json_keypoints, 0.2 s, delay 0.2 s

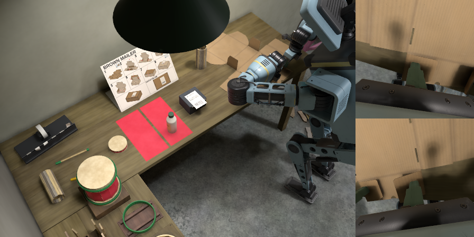R 403 -69 39, 14 9 -98, 1 -100 -9, 0. L 406 89 19, 14 -11 -98, -1 -99 11, 0. Base. Camera -199 1354 1531, 42 -41 -81, -73 -69 -3
{"right": {"points": [386.0, -80.5, 157.5, 403.3, -59.2, 40.3, 403.5, -79.1, 38.4]}, "left": {"points": [388.9, 102.1, 136.7, 405.9, 79.4, 19.7, 406.1, 99.3, 17.5]}, "base": [0.0, 0.0, 0.000]}

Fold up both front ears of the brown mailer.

{"right": {"points": [386.3, -75.7, 130.2, 403.5, -54.1, 13.0, 403.8, -74.0, 11.1]}, "left": {"points": [388.7, 123.1, 160.4, 405.7, 101.9, 43.1, 405.9, 121.9, 41.3]}}
